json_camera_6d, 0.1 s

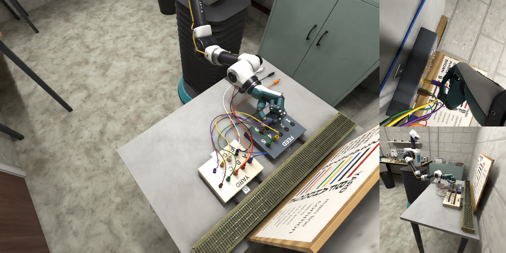R 291 -10 673, 1 98 -21, 99 -5 -16, 0, tips 17 38 106, 19 54 108, 7 45 63, -10 43 55, -22 42 51. Base. Camera 694, -5 -47 -88
{"arm": {"position": [0.291, -0.010, 0.673], "rotation": [0.161, 0.208, 0.965, 0.987, -0.046, -0.155], "gripper": 0.000, "thumb": [0.017, 0.038, 0.106], "index": [0.019, 0.054, 0.108], "middle": [0.007, 0.045, 0.063], "ring": [-0.010, 0.043, 0.055], "little": [-0.022, 0.042, 0.051]}, "base": [0.000, 0.000, 0.000]}

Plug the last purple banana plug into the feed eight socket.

{"arm": {"position": [0.290, -0.007, 0.678], "rotation": [0.162, 0.209, 0.965, 0.987, -0.046, -0.155], "gripper": 0.000, "thumb": [0.018, 0.044, 0.103], "index": [0.021, 0.048, 0.104], "middle": [0.006, 0.044, 0.063], "ring": [-0.010, 0.043, 0.056], "little": [-0.022, 0.042, 0.051]}, "base": [0.000, 0.000, 0.000]}
